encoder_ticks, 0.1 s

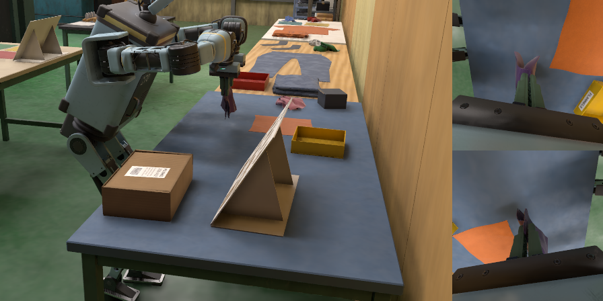R joints 124 31 -88 111 100 -84 -5, 438 -64 171, 1 17 -99, -100 7 0, 5. L joints 125 19 -86 102 100 -95 -10, 442 29 188, 0 0 -100, 100 -8 0, 2. Torso joints 417. Base. Camera 773 -2055 662, -15 93 -34, 98 17 3
3456,2399,1049,3315,3182,1094,1989,5,3466,2260,1074,3206,3188,964,1929,2,417,0,0,2048

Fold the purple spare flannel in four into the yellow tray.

3455,2400,1049,3314,3183,1094,1987,7,3465,2260,1073,3205,3188,963,1929,4,417,39,-29,2047
